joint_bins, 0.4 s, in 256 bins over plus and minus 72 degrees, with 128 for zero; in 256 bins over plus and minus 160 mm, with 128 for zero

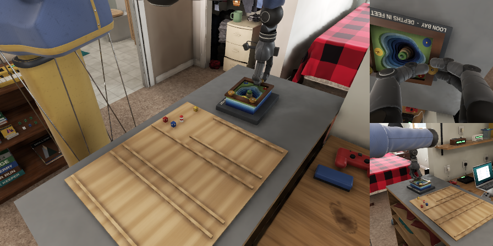R joints 85 -3 -97 61 -82 -2 68, 848 191 938, 0 0 -100, 7 100 0, 7, tips 0 -17 158, 15 6 159, -15 20 160. Torso joints 808. Camera 953 -728 1438, -35 69 -63, 91 42 -4

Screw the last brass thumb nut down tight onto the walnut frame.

125 129 134 128 125 122 198 0 128 128 128 128 128 128 128 128 128 128
